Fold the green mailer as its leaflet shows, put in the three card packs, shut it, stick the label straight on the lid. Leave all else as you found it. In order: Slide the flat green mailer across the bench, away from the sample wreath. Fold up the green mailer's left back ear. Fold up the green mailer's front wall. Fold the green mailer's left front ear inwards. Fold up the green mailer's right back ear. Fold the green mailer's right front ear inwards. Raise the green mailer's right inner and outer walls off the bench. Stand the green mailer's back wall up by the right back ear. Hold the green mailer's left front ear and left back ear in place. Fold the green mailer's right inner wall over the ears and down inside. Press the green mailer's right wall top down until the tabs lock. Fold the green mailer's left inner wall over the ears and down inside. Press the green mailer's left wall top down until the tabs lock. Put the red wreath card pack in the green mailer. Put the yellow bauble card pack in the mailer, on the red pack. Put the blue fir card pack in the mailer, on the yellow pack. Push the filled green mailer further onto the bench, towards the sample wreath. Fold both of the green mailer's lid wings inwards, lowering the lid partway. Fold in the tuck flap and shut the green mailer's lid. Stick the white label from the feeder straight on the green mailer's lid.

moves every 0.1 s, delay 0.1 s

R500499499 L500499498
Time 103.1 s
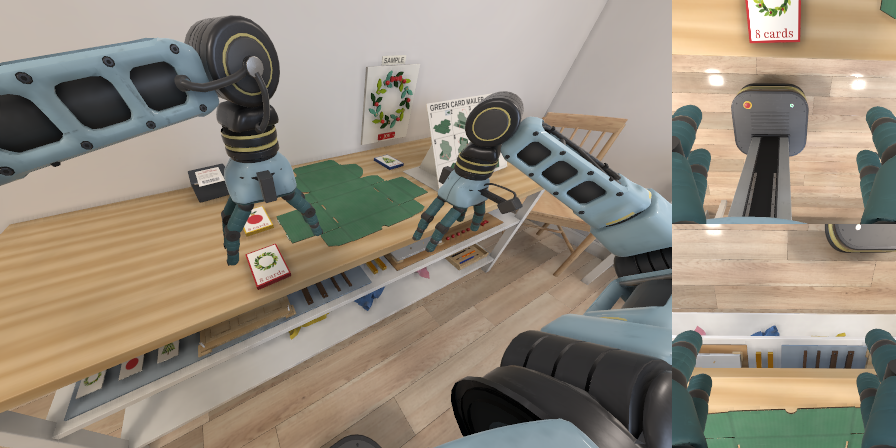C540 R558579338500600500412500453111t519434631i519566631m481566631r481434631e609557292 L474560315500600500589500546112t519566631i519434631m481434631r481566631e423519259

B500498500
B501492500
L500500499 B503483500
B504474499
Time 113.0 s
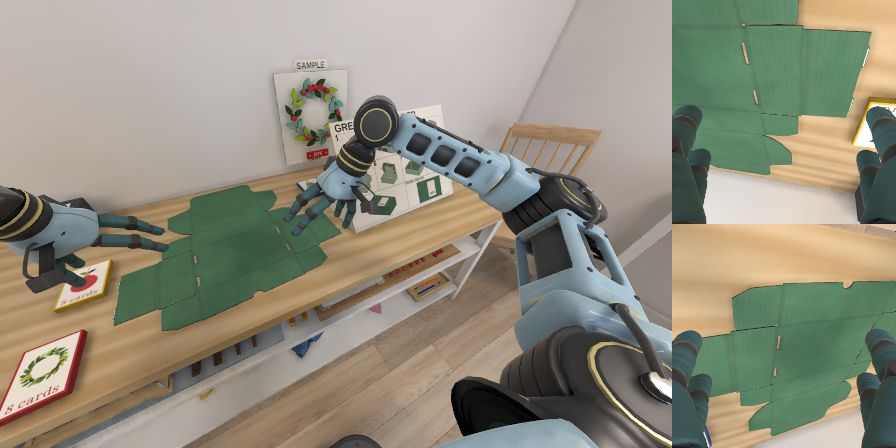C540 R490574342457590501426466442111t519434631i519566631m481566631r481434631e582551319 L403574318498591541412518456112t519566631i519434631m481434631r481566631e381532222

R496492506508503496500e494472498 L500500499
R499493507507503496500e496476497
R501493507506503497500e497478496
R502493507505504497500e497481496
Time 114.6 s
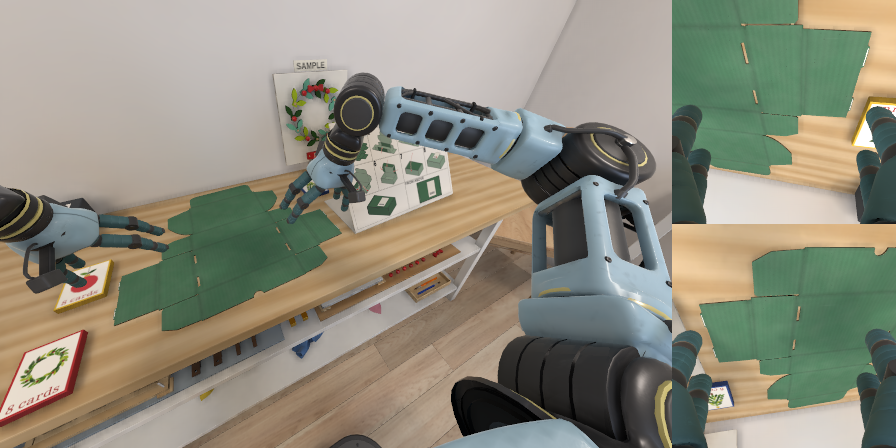C540 R489569348466592519419482444111t519434631i519566631m481566631r481434631e580534317 L403574318498591541412518456112t519566631i519434631m481434631r481566631e381533222

hold
hold
R489509516503500501500 L491509513501500500500t500495500i500505500m500505500r500495500
R478519532505501502500 L482519528502501499500t500488500i500512500m500512500r500488500
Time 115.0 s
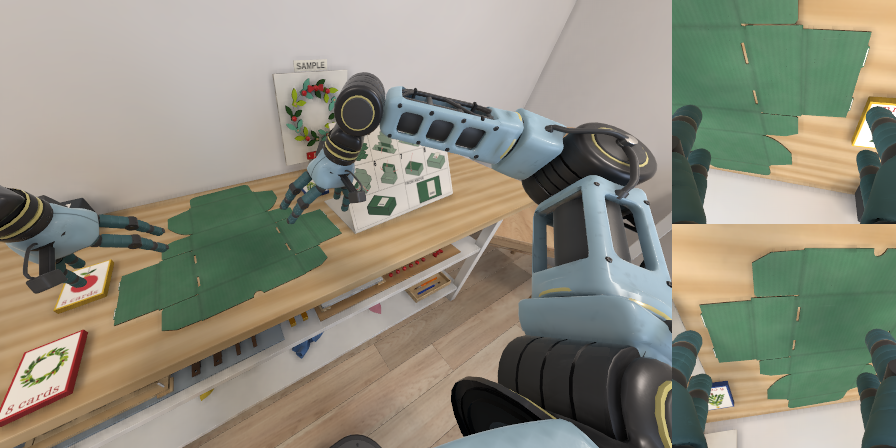C540 R489569348466592519419482444111t519434631i519566631m481566631r481434631e580534317 L403574318498591541412518456112t519566631i519434631m481434631r481566631e381533222

R469526545507501502500 L475526538503501499500t500488500i500512500m500512500r500488500
R467528548508501502500e468504514 L472528541504501499500t500489500i500511500m500511500r500489500
R468527547509501503500e466505513 L473527540t500489500i500511500m500511500r500489500
R469526546510502503500e465508512 L473526539504500500500t500489500i500511500m500511500r500489500
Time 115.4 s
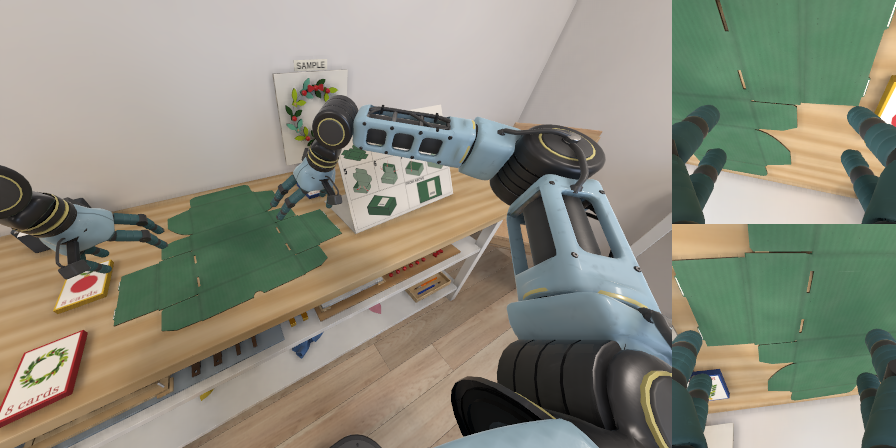C540 R477580366464589527419485443111t519434631i519566631m481566631r481434631e568536322 L393585333500590544412521458084t519549631i519449631m481449631r481551631e384538232

R469527546510502504500e462512512 L474527539504501500500t500489500i500511500m500511500r500489500
R468528547510501503500e460514510 L475526538505501500500t500489500i500511500m500511500r500489500
R468528547510501503500e458516508 L482518527t500489500i500511500m500511500r500489500
R470525544509501503500 Lt500495500i500510500m500510500r500490500
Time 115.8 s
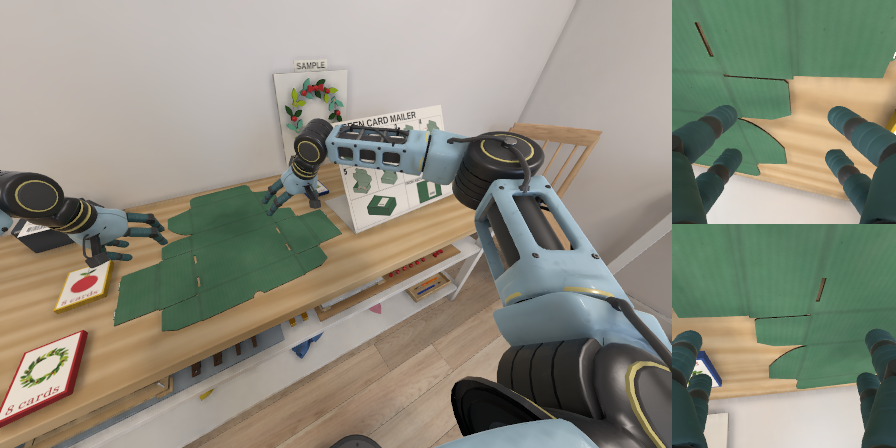C540 R467588381462585536419488443111t519434631i519566631m481566631r481434631e558539325 L385593345502588547411523460060t519537631i519461632m481461632r481539632e387543241

R480516529507501503500 Lt500495500i500505500m500505500r500495500
R491507514 Lt500498499
R498501503 Lt500492498i500510498m500510498r500490498
Lt500499500i500501500m500501500r500499500
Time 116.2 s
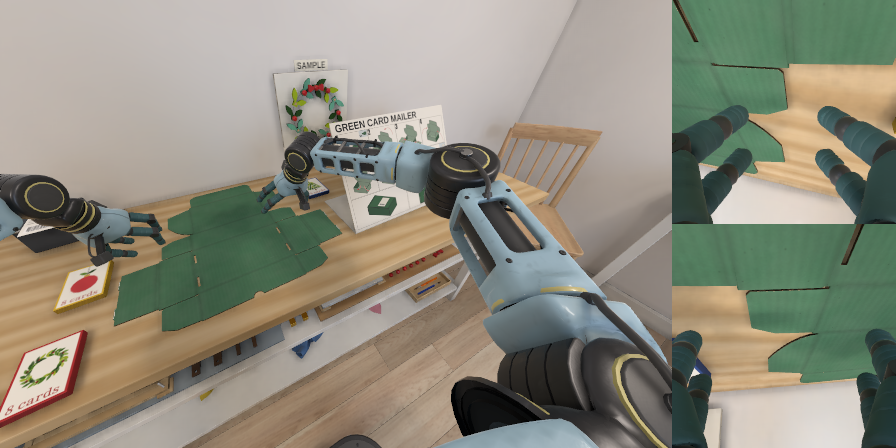C540 R460594391460582542419489443111t519434631i519566631m481566631r481434631e547543327 L384594347501588548411523460047t519531631i519467632m481467632r481533632e388545243

Li500501500m500501500r500499500
Li500498500m500498500r500502500
hold
hold
L501499499
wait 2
R500512500 L501512501
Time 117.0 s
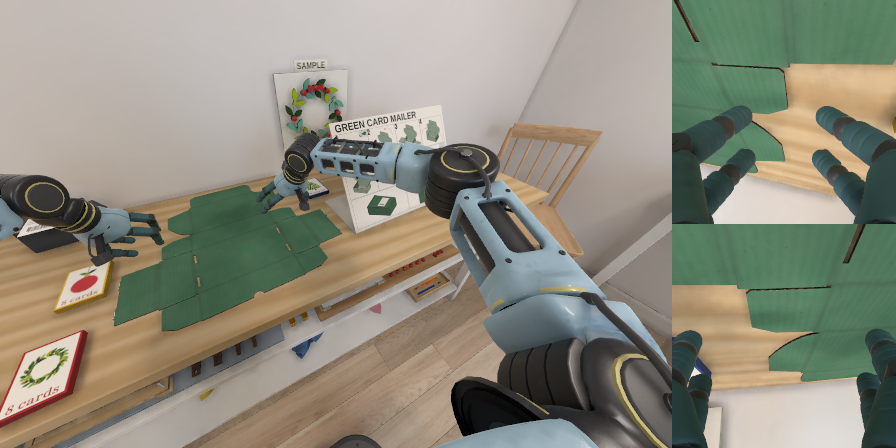C540 R460594391460581542418489443111t519434631i519566631m481566631r481434631e547544327 L384594347501588548411523460044t519530631i519470631m481470631r481530631e388545244

R500523500 L500524501
R500526499 L500526500
R502519496 L502519497
R509509483 L508509485
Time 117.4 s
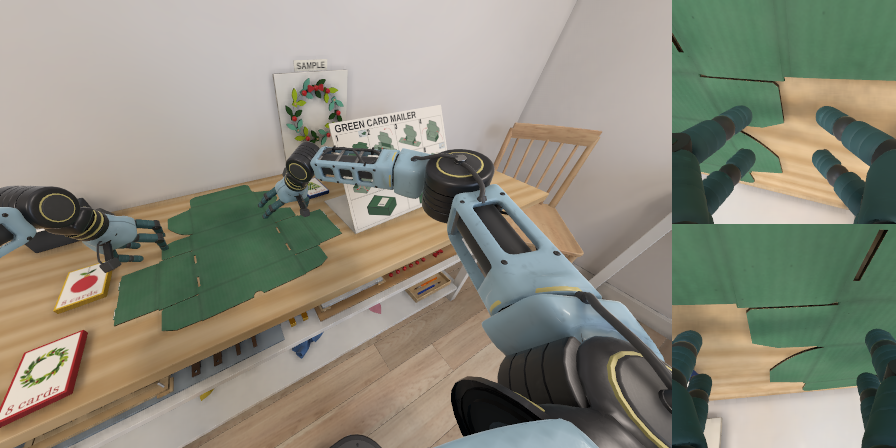C540 R460600391460581542418489443111t519434631i519566631m481566631r481434631e547546327 L384600348501588548411523460044t519530631i519470631m481470631r481530631e388548244

R517504470500501500500e525492499 L515505473t500501500e487494478
R521503462 L518504466e485491472
R522502459 L520504464
R522502458t502502501 L520504463t501504501
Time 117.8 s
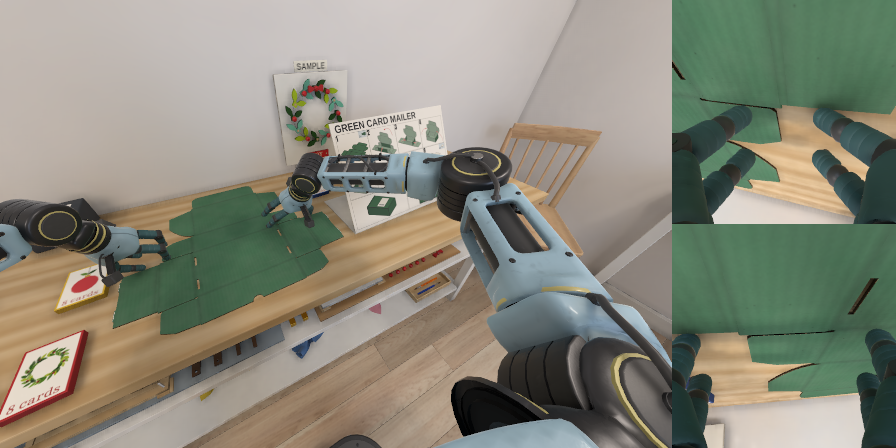C540 R465602382461581544418491443111t517433631i519566631m481566631r481434631e557544326 L388602340500587549411522460042t518528630i519470631m481470631r481530631e383545235

R522501457t503502501 L520503463t502505501
R522501457e529497493 L520503462
R522502457t503502501e528497492 L520504462t502505501
R522502458e528497491 L520504463t502505501
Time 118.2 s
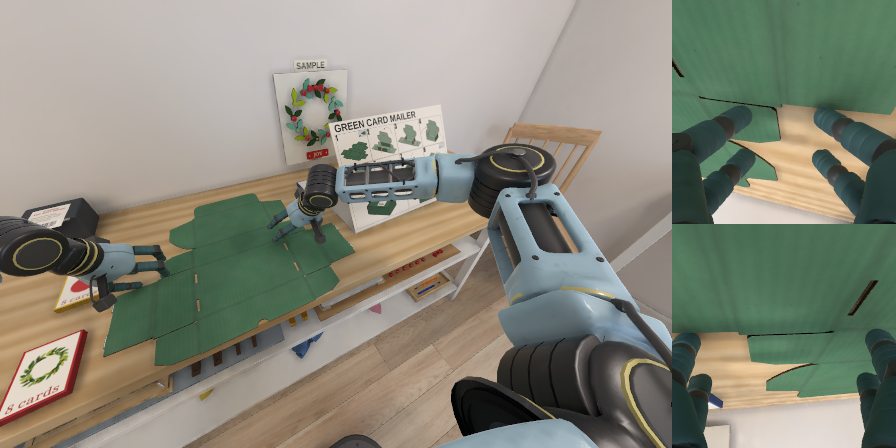C540 R472602369461581544418491443111t518433631i519566631m481566631r481434631e566543325 L394602328500587549411522460043t518529631i519470631m481470631r481530631e380544227

R522502458t503502501 L520504463t502505501
R522502458t503503501 L520504463
R521502459 L519505464t501506501
R517502467 L515505470
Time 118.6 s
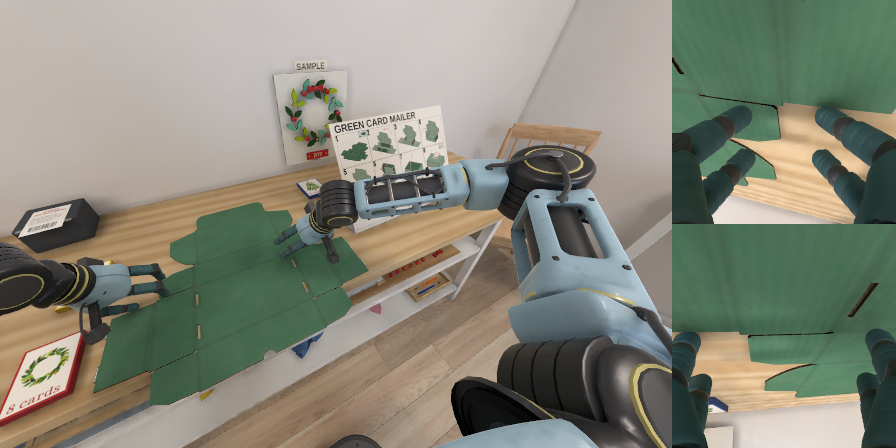C540 R479602354461581544418491443111t518433631i519566631m481566631r481434631e576542321 L401602316500587549411522460043t519529631i519470631m481470631r481530631e377544217

R511501477 L511504479
R506499488 L506502488
R502495494497500500500 L503498494500500497500
R498486493493501496500 L500492496502503493500t502505501
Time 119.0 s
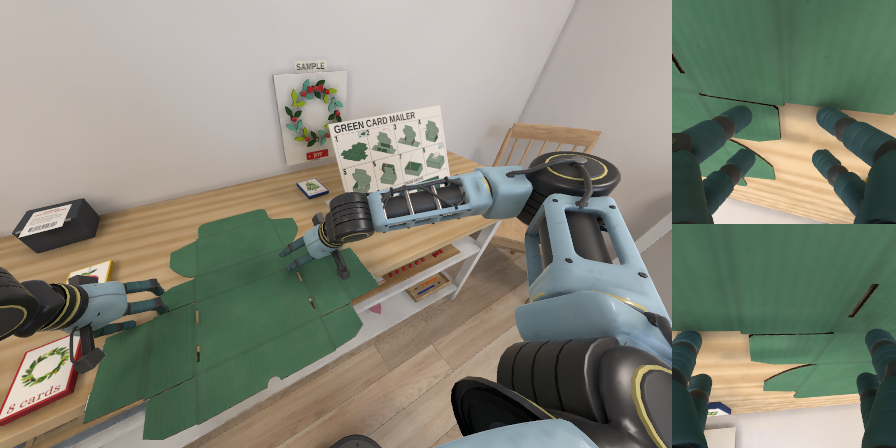C540 R484602345461581543418491443111t519434631i519566631m481566631r481434631e581543319 L405602308500587549411522460045t518531631i519470631m481470631r481530631e376545211

R494477487489501492500 L498486496504506488500
R487482473487501488500t499499500e469476508 L496483498506508485500t500501500
R482494461485501487500t498499499 L496484501507509483500t499497499
R479503454485501487500t498499499 L495487505507509483500t499496499
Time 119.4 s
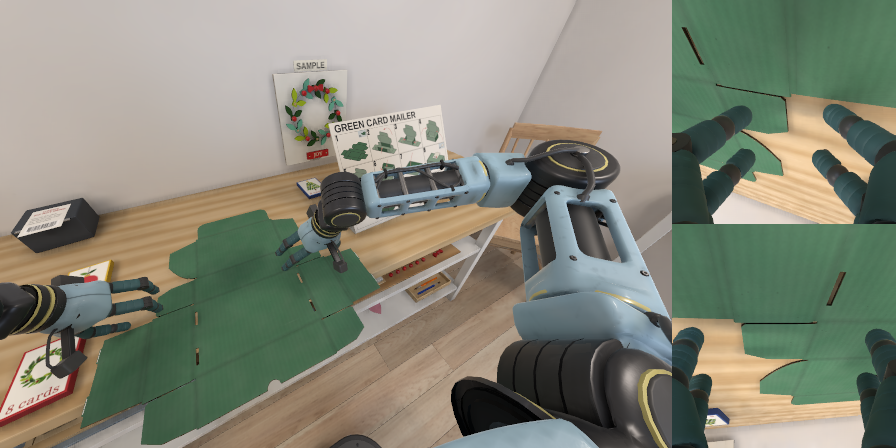C540 R482596341468588534417491445111t521435632i519566631m481566631r481434631e576539320 L405598307513585551412534467049t520535632i519470631m481470631r481530631e376547205

R478507453485501487500 L493489509507508483500
R479508452485501487500 L493490511507508484500
R479508452485501486500 L492491512507508484500
R479508452485501486500e448497502 L493492513507509484500
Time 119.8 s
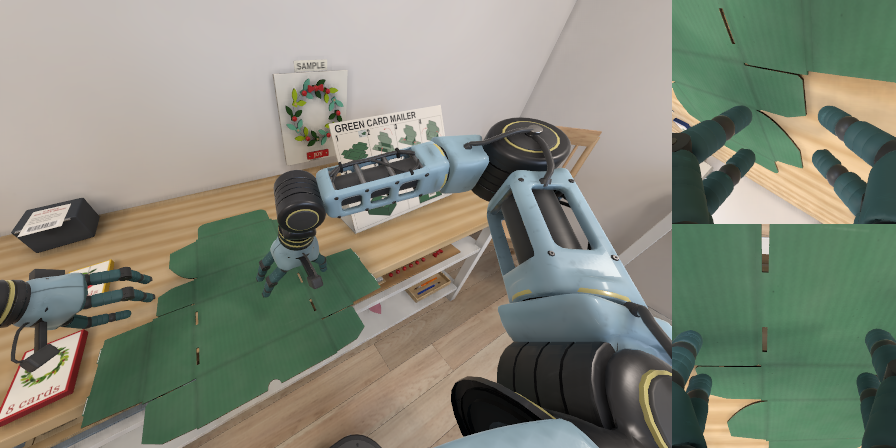C540 R475598324484597518415495448111t519434631i519566631m481566631r481434631e559534324 L403594310536576555418554479045t519531631i519470631m481470631r481530631e376550203

R480508455486501487500e451499499 L492493513507509484500
R487505469490501492500 L493494513507509484500
R494502484 L493494512507508484500e501509518
L497495508505505489500
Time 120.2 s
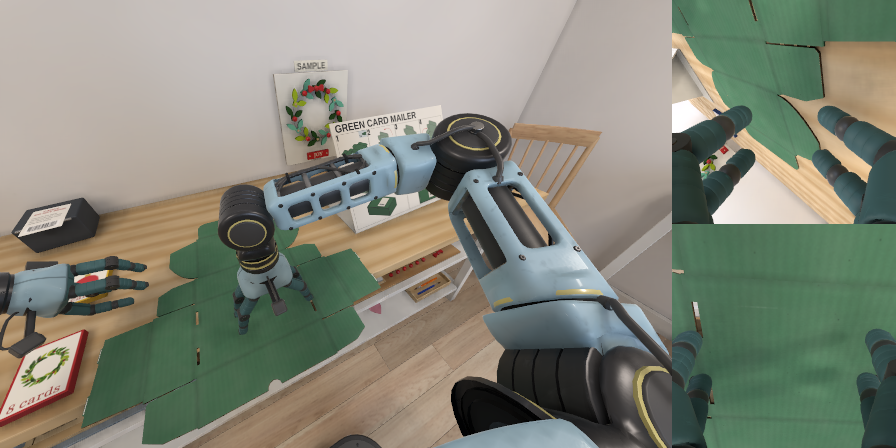C540 R468601308500600502414501449111t519434631i519566631m481566631r481434631e542533324 L401591315556562555429570492045t519531631i519470631m481470631r481530631e376553208

hold
hold
R501500500
hold
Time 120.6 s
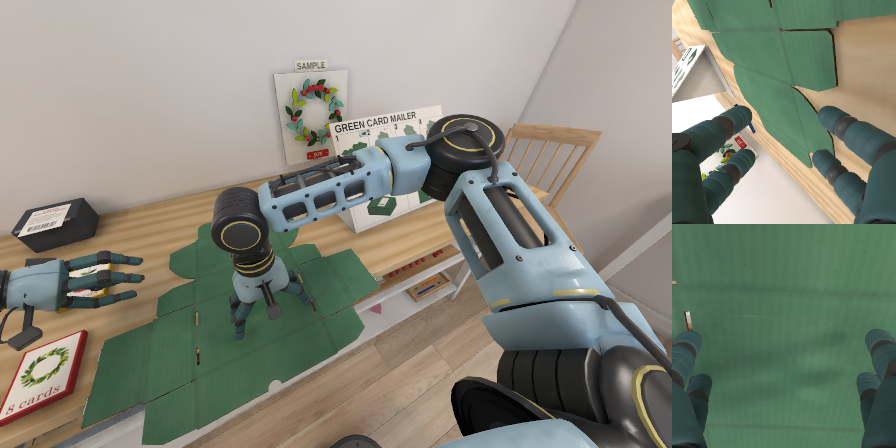C540 R468601307500600500414500450111t519434631i519566631m481566631r481434631e541533324 L400590317564554555436577499045t519531631i519470631m481470631r481530631e376554211

L501499500
L501499500
R502500500
R502500501
hold
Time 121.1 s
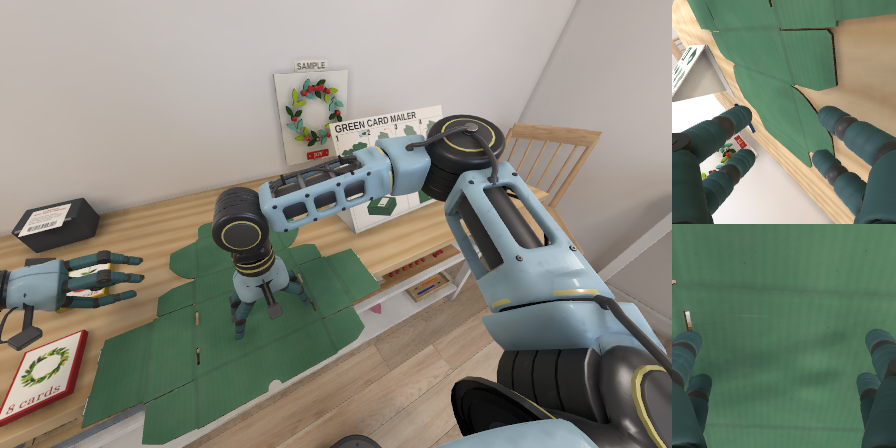C540 R468601307500600500414500450111t519434631i519566631m481566631r481434631e542533324 L400590317564554555436577499045t519531631i519470631m481470631r481530631e376554211

hold
hold
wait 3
Re499498501 L501500499e500496502
Re498496501 Le500494502
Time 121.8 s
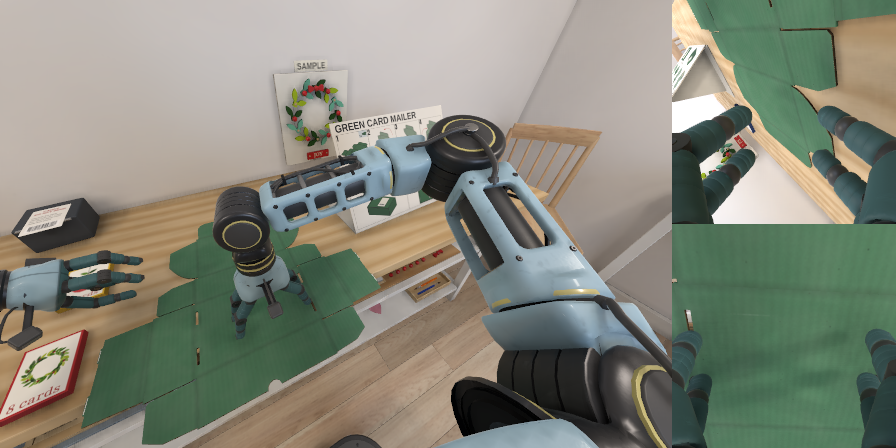C540 R468601308500600500414500450111t519434631i519566631m481566631r481434631e542533324 L400590317564554555436577499045t519531631i519470631m481470631r481530631e376554211

R501501499e498494502 Le500492503
Re497494502 Le500492503
Re497492502 Le500491503
Re497491502 Le500489504
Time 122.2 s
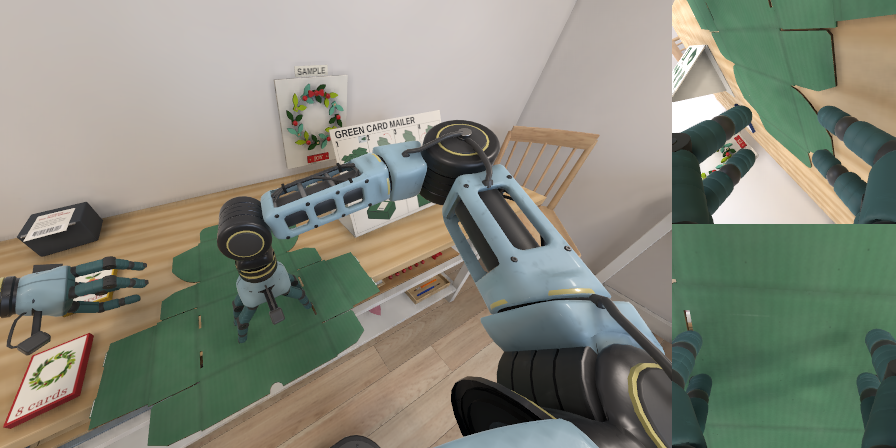C540 R468606308500600500414500449111t519434631i519566631m481566631r481434631e541536324 L400594317564554555436577499045t519531631i519470631m481470631r481530631e376556211

Re497490502 Le500488504
Re497489502 L501500500e501487505
Re496488502 Le501486505
R502500500e496488502 Le501485505
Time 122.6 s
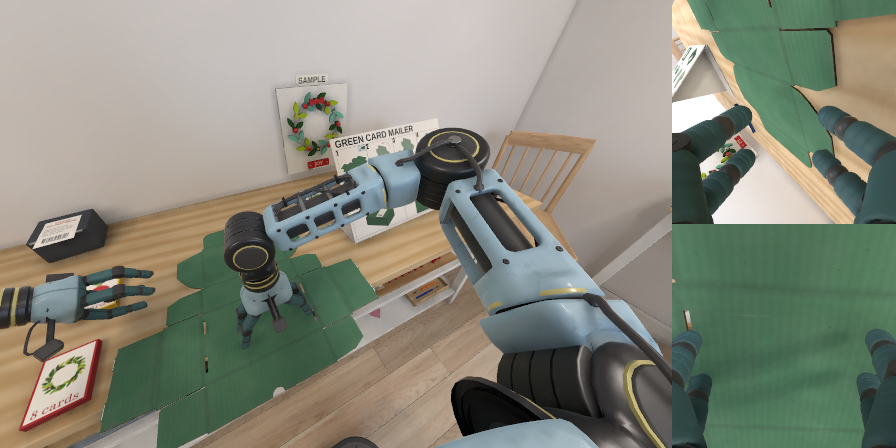C540 R468613307500600500414500450111t519434631i519566631m481566631r481434631e540539325 L399601317564554555436577499045t519531631i519470631m481470631r481530631e376559211

Re495487502 Le501484505
Re495487502 Le501484506
Re494486502 Le501484506
Re494486501 Le502483507
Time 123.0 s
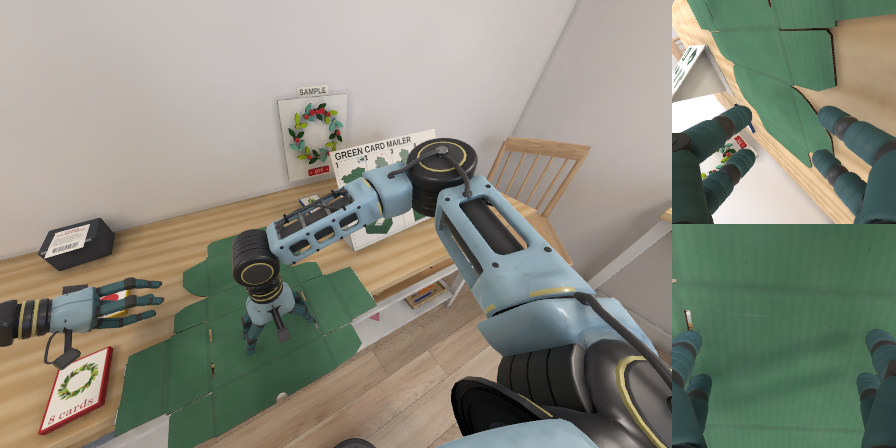C540 R468622308500600500414500450111t519434631i519566631m481566631r481434631e539543326 L400610317564554555436577499045t519531631i519470631m481470631r481530631e376562213

Re494487501 Le502484507
Re494488501 Le502485507
Re494488501 Le502486507
Re494488500 Le503486507
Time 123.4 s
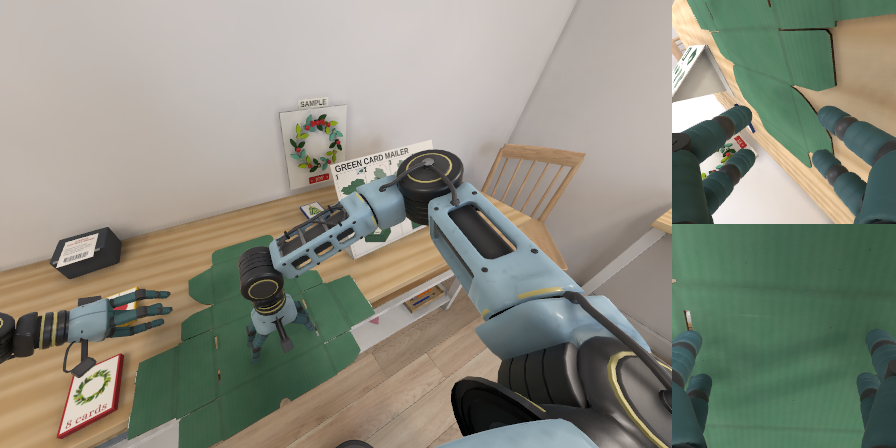C540 R468631308500600500414500450111t519434631i519566631m481566631r481434631e537547326 L400619317564554555436577499045t519531631i519470631m481470631r481530631e377565214

Re494488500 Le503486508
Re494488500 Le503486508
Re494489500 Le504487508
Re494489499 Le504487509
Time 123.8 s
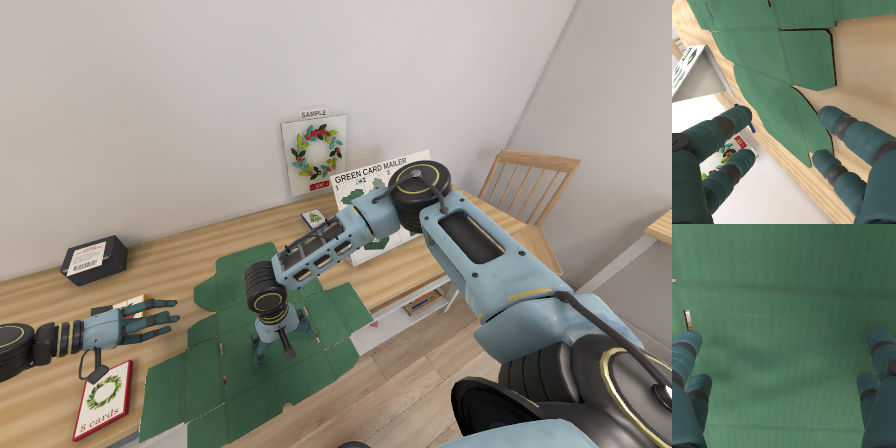C540 R468640308500600500414500450111t519434631i519566631m481566631r481434631e535551326 L400628317564554555436577499045t519531631i519470631m481470631r481530631e378569217

Re494489499 Le505487509
Re493489498 L502499499e505487509
Re494490498 Le505488509
Re495491498 Le505490508
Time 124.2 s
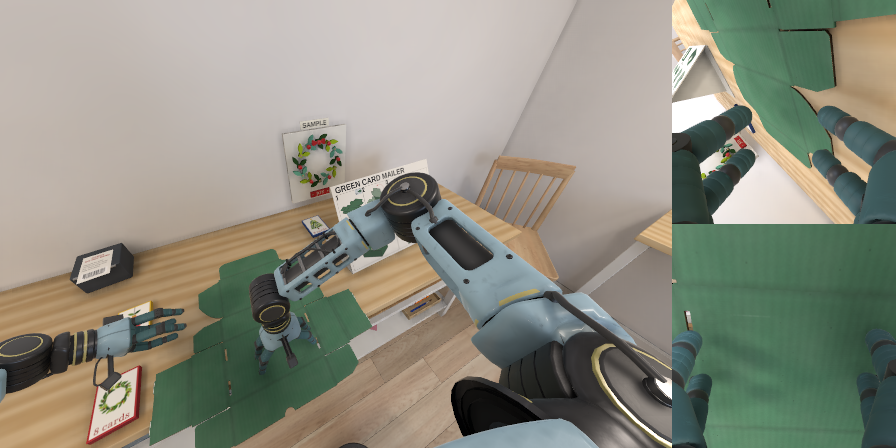C540 R468649307500600500414500450111t519434631i519566631m481566631r481434631e532557326 L400637317564554555436577499045t519531631i519470631m481470631r481530631e379574219

Re496493498 Le504492507
Re496494499 Le504494506
R501498499500500500500e497495499 L501498500e504495506
Re498496499 Le503496505
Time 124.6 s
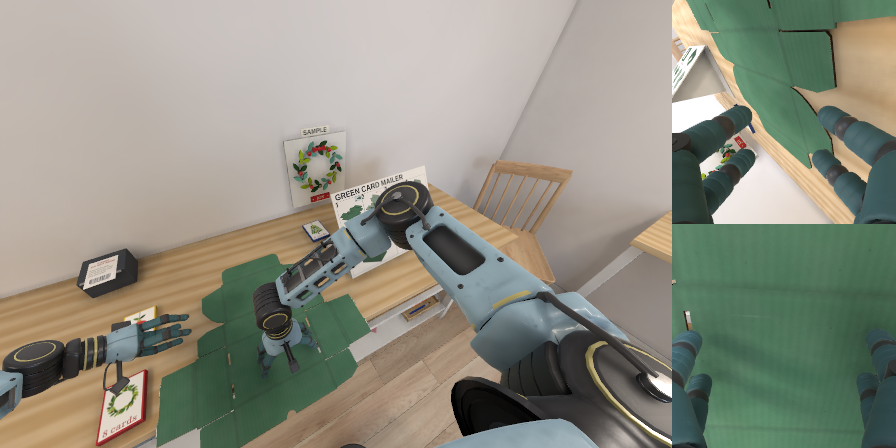C540 R468655307500600500414500450111t519434631i519566631m481566631r481434631e531560325 L400644317564554555436577499045t519531631i519470631m481470631r481530631e381576221

hold
Re499498499 Le502498503
hold
hold
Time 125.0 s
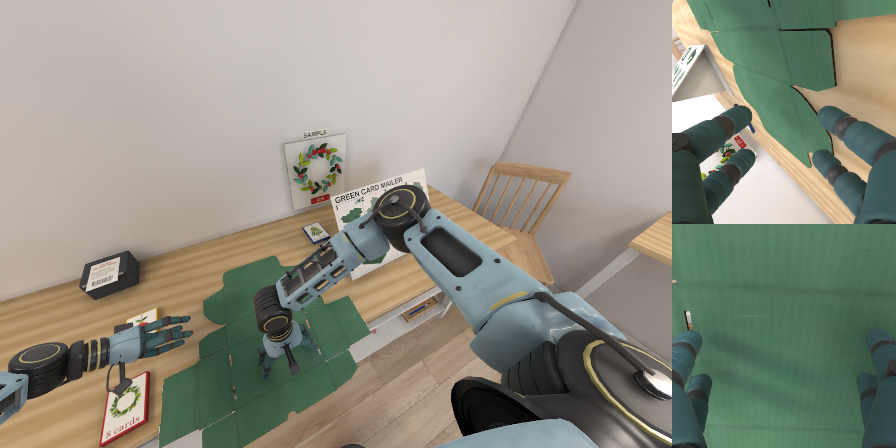C540 R468657307500600500414500450111t519434631i519566631m481566631r481434631e530561325 L400646317564554555436577499045t519531631i519470631m481470631r481530631e381578222

hold
hold
R500505500
R500510500
R500512500
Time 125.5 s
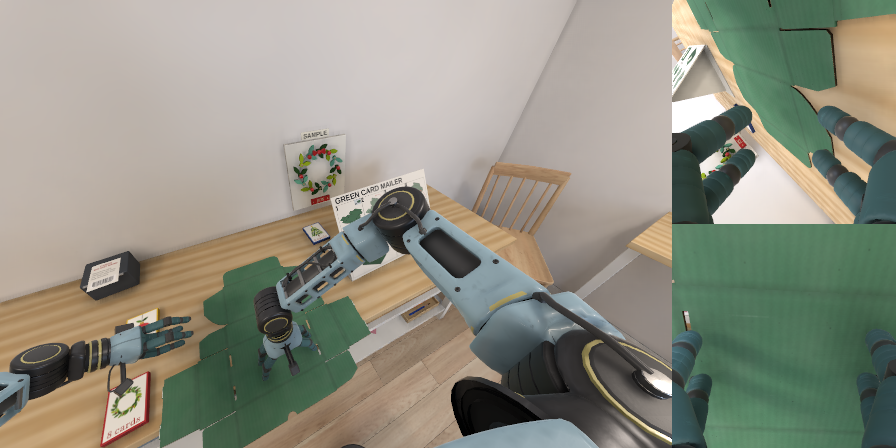C540 R468659307500600500414500450111t519434631i519566631m481566631r481434631e530561325 L400646317564554555436577499045t519531631i519470631m481470631r481530631e381578222

R501509500
R501505499504500502500
R502503498508500504500 L502500499
R502502498510500506500 L501506500500501500500
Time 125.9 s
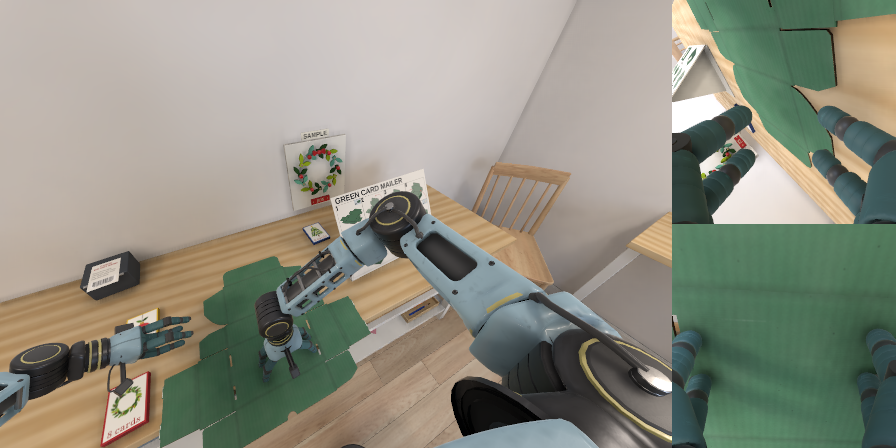C540 R468662308499600502414500450111t519434631i519566631m481566631r481434631e529564325 L400646317564554555436577499045t519531631i519470631m481470631r481530631e381578222

R502502498511500506500 L500513501e507514507
R502502498512500506500t500500501 L499518502500501500500e510519508
R502502498511500506500 L502519502500501500500e511520508
R502502498508500504500 L511513506e510516507
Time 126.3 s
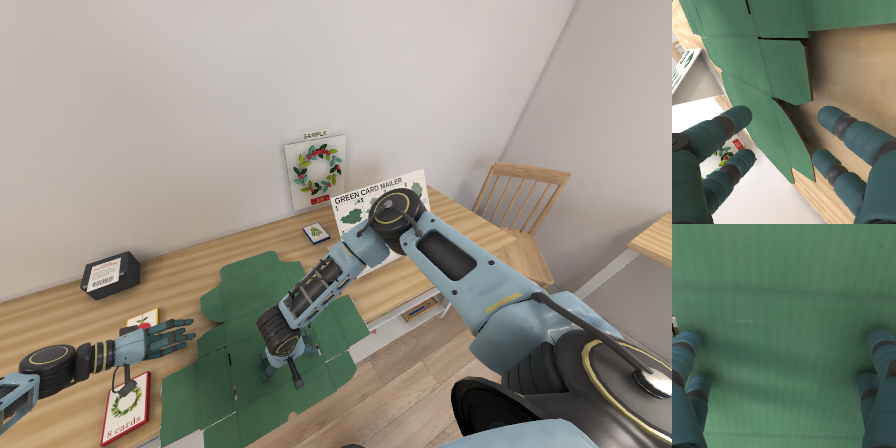C540 R468661307492598515414501450111t519433631i519566631m481566631r481434631e528562325 L399651317565554554436577499045t519531631i519470631m481470631r481530631e383581224

L522506511e508512506
R501503500 L529501516e507510506
R501503501500500500500t500501500 L530500515e506509507
R501503502494500497500 L521499511e505506504
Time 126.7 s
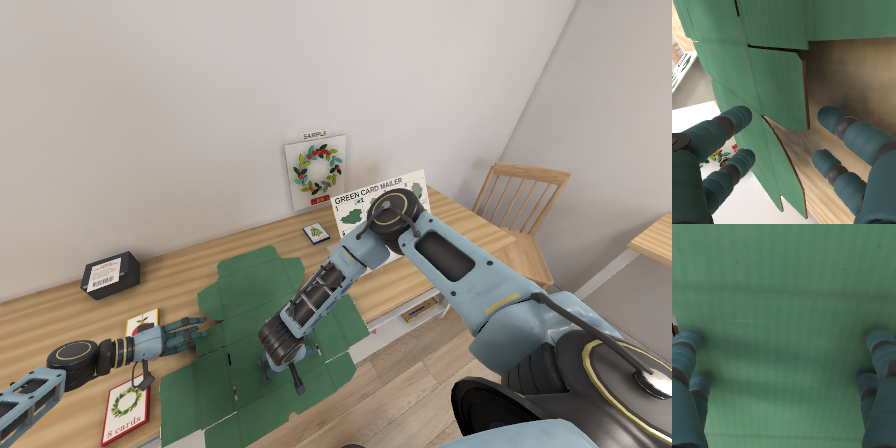C540 R468661307490597520414501450111t519433631i519566631m481566631r481434631e528562325 L406654321565554554436577500045t519531631i519470631m481470631r481530631e386586226

R500503503488500494500
R499503504484500491500 L503499501
R499504504484500491500t500501500 L503498500500500501500
R500505503488500494500 L507491502497498505500t499499500
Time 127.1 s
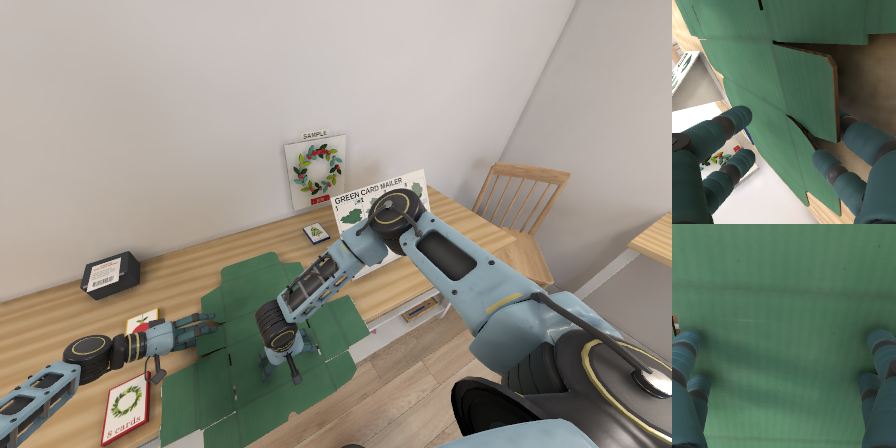C540 R468661308497600506414501450111t519434631i519567631m481567631r481434631e528562325 L410654323565554554436577500045t519531631i519470631m481470631r481530631e388588227

Ri500499501e498503499 L512483505495496510500
R501505500m500498501 L517479509493495514500
Rt500501501 L522481511493494515500t500497500
Rr500501501 L525486514492494515500
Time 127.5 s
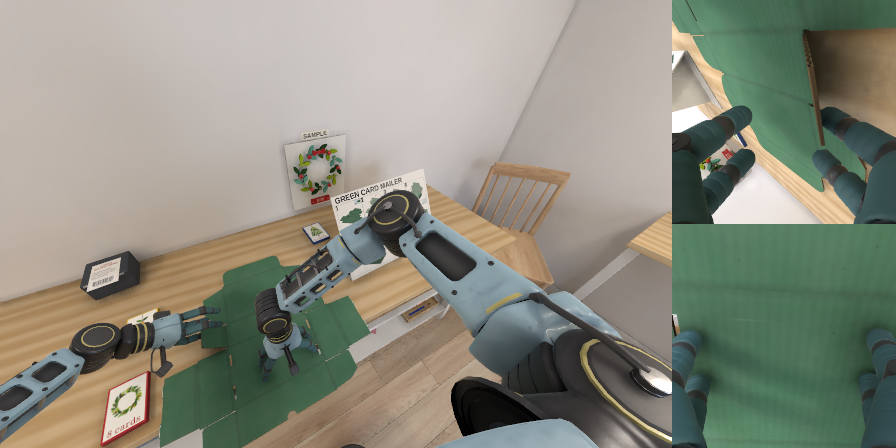C540 R467661308501600498414500449111t519434631i519566631m481567631r481433631e528563325 L414649325555565553427568492046t518532631i519470631m481470631r481530631e384582227

Rt500501501i500499500r500502501 L528492516492494515500e503463532
L529498517492494515500e510461540
Rm500498501 L528503516493494514500t500498500e517464544
L526508515493494513500e522473542
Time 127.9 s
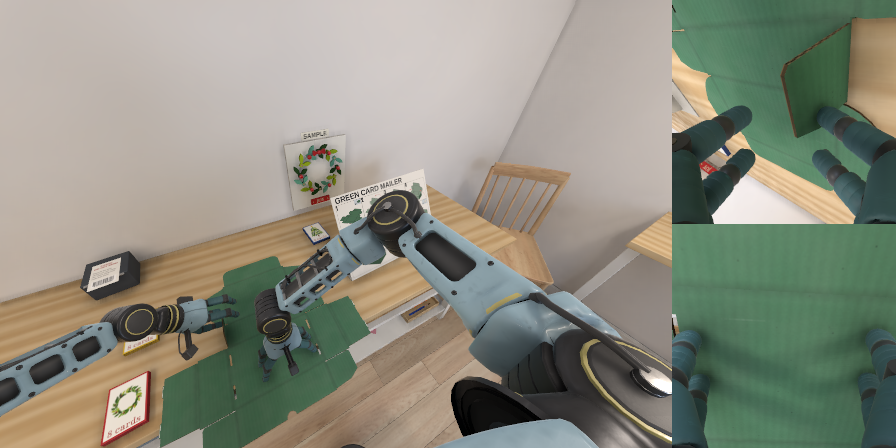C540 R467662308501600498414500449111t519433631i519566631m481567631r481433631e528563325 L424647331538578550417552481045t518531631i519470631m481470631r481530631e384569237

L524512513494495512500e524486537
Rr500503501 L521517511e521503527
L518519509498498504500e517511518
L512514505
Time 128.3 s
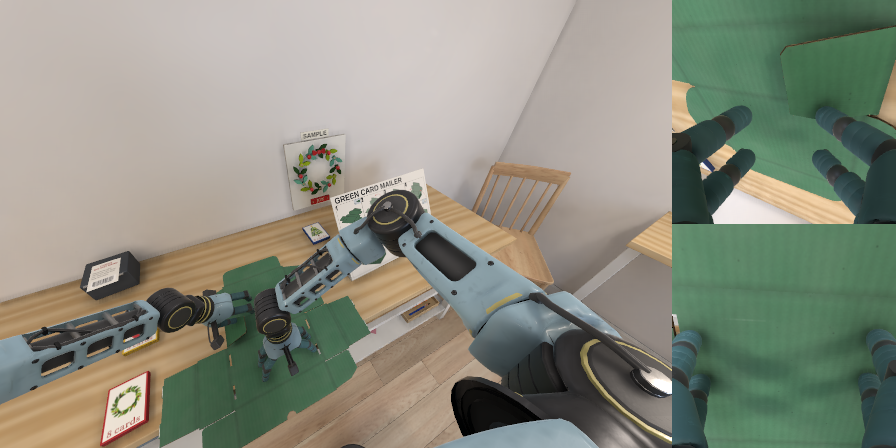C540 R467661308501600498414500449111t519434631i519566631m481567631r481433631e527563324 L432653335525585546412540474044t518530631i519470631m481470631r481530631e393564251

Rt500502500m500497501
hold
Rr500503501
hold
Lt500501500
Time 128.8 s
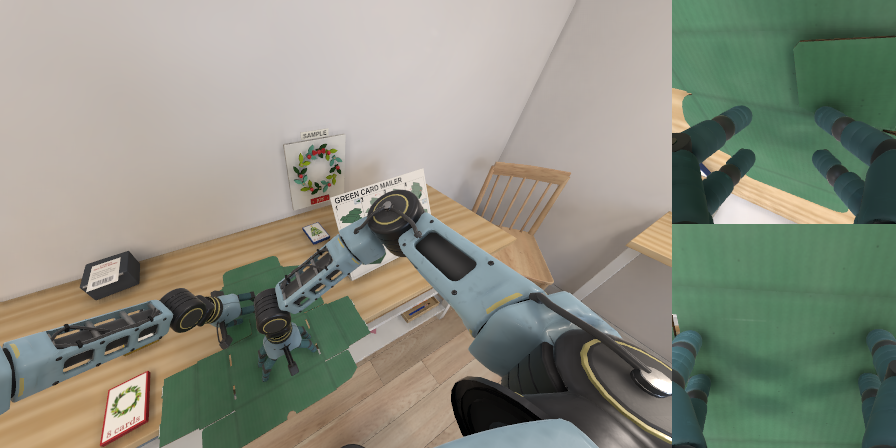C540 R467661308501600498414500449111t519434631i519566631m481567631r481433631e527563324 L433654336524585546412539473043t518529631i519470631m481470631r481530631e394565252

Ri500498501
Rm500496502 L500501500
Rr500503502
Rt500501501 Lt501502500
hold
Rr500504501
Rm500496501
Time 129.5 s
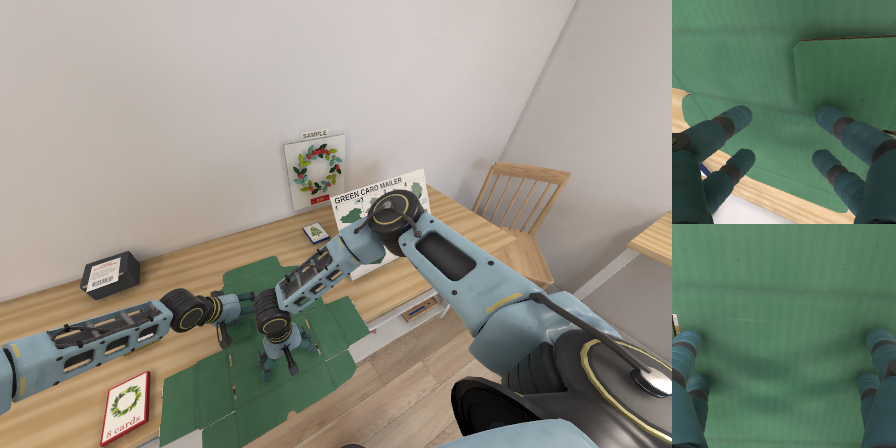C540 R467661308501600499414500449111t519434631i519566631m481567631r481434631e527563325 L433654336524585546412540473044t519530631i519470631m481470631r481530631e394565252

Lt500502501
L496495498
Rr500504502 L489484495
Rm500495502 L483473493t499502500
L483467490
Rt499501501 L484466489t500500499
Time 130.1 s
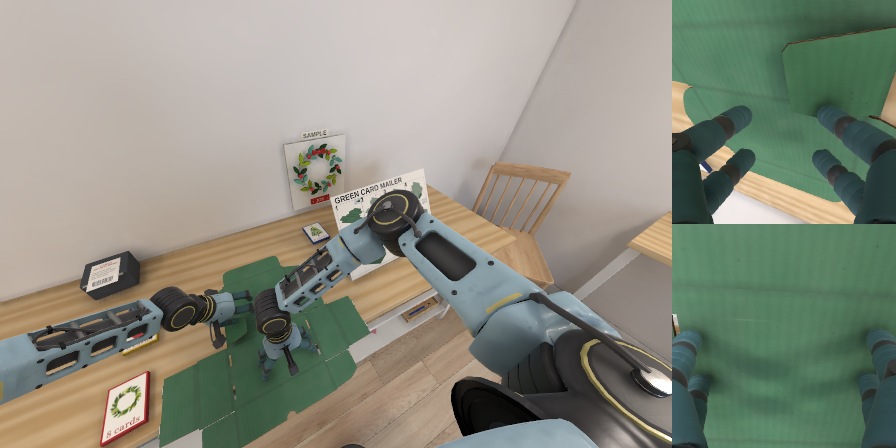C540 R467661308501600498414500449111t519434631i519566631m481567631r481433631e527563324 L430650335524585547412539473046t519532632i519470631m481470631r481530631e391562249

L486465489e486480482
R501502501r500505502 L487472481501504504500t500498500
R500495503501501501500t500502500 L488486466502512511500t500499500
R498491507501502501500i500498500 L490500453502518518500e484489470
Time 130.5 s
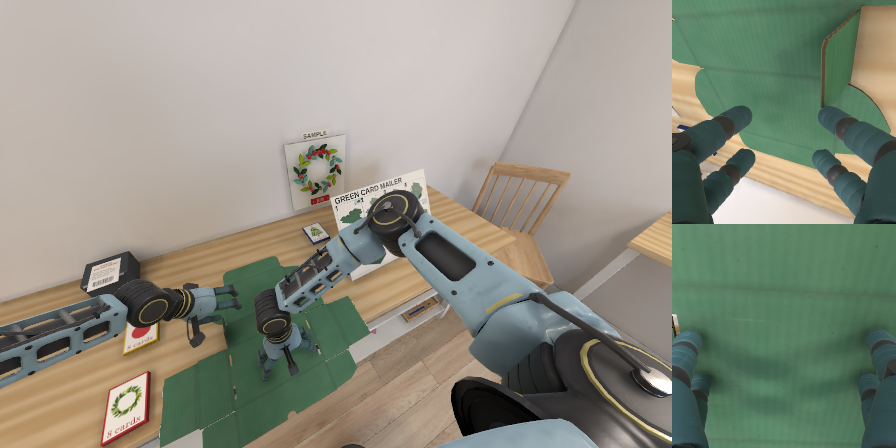C540 R467662308501600498414500449111t518434632i519566631m481566631r481434631e527563324 L424638330524585547411539474045t519531631i519470631m481470631r481530631e386555242

R495491512501502501500i500499500 L491506446503522521500e483496464
R492493516501502501500t500499499i500501499m500501499r500499499 L492507443503522522500e484503461
R491496518502502501500m500503499r500497499 L493507443503523523500e485507458
R491499518502502501500 L494508443503523523500e488512457
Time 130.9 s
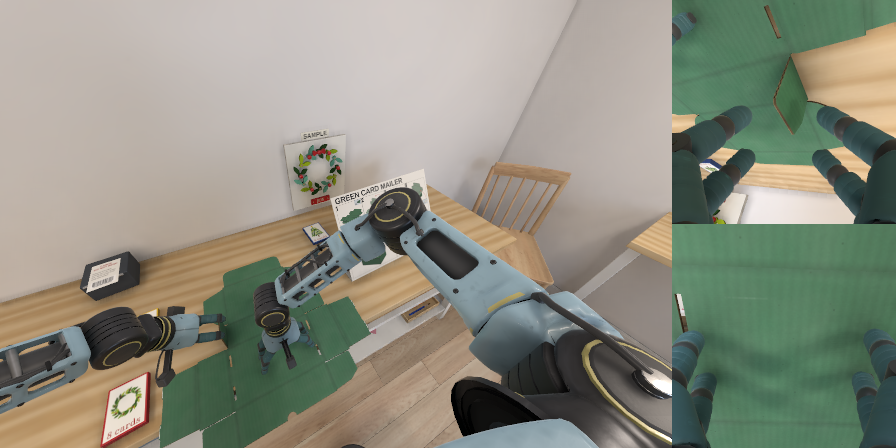C540 R466659311500600499413500452111t518435631i519565631m481562632r481437633e528562324 L420639312514588546402517498045t519531631i519470631m481470631r481530631e380553228

R492502518502502501500t500499500i500501500r500498499e499504499 L494509443503523523500e491515454
R494507515502502501500 L501510446502522523500e494519457
R496514509502502501500 L513510451502522523500
R499515504502502501500m500501500 L528512458503522523500
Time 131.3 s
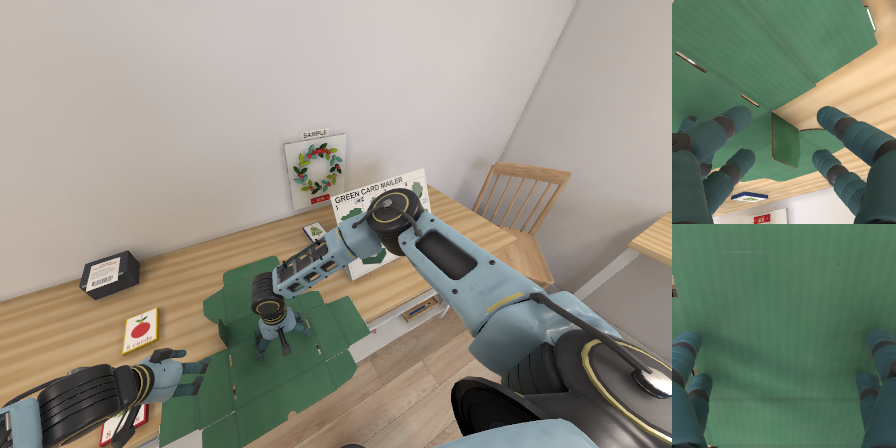C540 R463659318499600501411500454111t518434631i519566631m481565631r481435631e527562324 L418641292502588547404489525045t519531631i519470631m481470631r481530631e376557212

L543514465503523523500e504526513
L553516471503523522500
L557516474503522522500
R501507501t501502501 L558517474503522522500e523546550
